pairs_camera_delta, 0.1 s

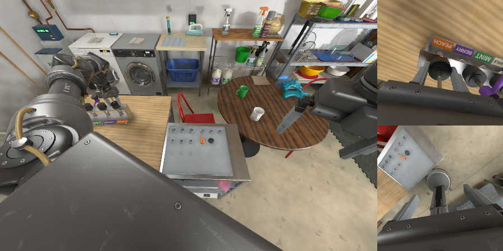R 266 30 270, 0 60 80, 87 40 -30, 110. L -494 -145 844, 0 60 80, -99 12 -9, 50. Base. Head 30 53. Camera 1592, 0 -60 -80

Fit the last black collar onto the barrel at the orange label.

R: position x=+1 y=+0 z=+0 | L: position x=+0 y=-1 z=+0 rotation rx=+0.0 ry=+18.1 rz=+23.9 grip=-6 | base forward=+0 left=+0 turn_left=+0.0
